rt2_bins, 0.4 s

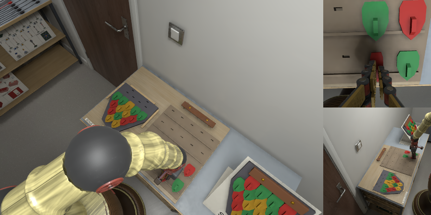R 419 -165 51, -12 0 -99, 2 -100 0, 4. Base. Camera 284 -223 1042, 36 29 -89, 65 -76 2

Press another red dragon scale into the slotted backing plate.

0 139 157 158 128 128 128 255 128 128 128
